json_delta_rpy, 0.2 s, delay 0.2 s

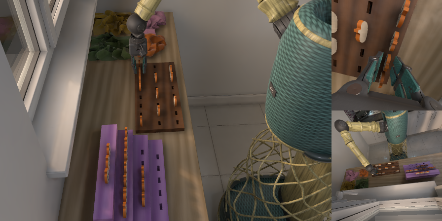R 664 -436 60, -1 0 -100, 100 -2 -1, 30. Camera 669 877 1026, -7 -72 -69, -100 9 1

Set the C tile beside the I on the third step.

{"arm": {"position": {"x": -0.3, "y": 0.7, "z": -0.1}}}
